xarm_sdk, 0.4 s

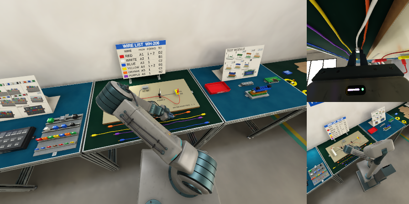R 449 22 872, 16 -72 -67, 98 21 0, 11. Base. Camera -1 153 1604, 62 2 -78, 3 -100 0
arm.set_servo_cartesian([449.2, 22.1, 872.5, 179.6, 47.8, 101.7])
arm.set_gripper_position(83)
base.move(0.0, 0.0, 0.0)

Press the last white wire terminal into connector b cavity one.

arm.set_servo_cartesian([447.0, 16.0, 912.3, 173.3, 37.9, 92.1])
arm.set_gripper_position(45)
